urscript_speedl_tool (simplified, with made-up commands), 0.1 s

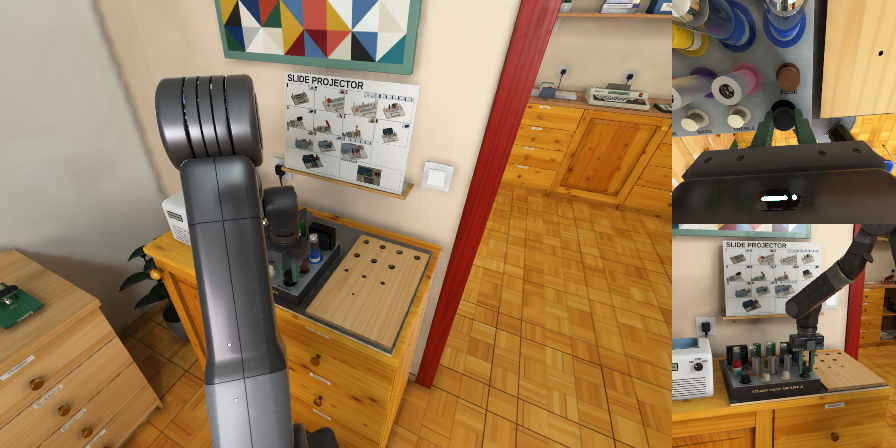R -124 602 613, 0 100 0, 89 0 -46, 28. Base. Camera 689, 0 58 81, 100 0 0

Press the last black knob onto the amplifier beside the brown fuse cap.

speedl(in_tool([0.000, -0.001, 0.014, 0.00, 0.00, 0.00]), a=5)
rq_move(253)
set_base([0.000, 0.000, 0.00])
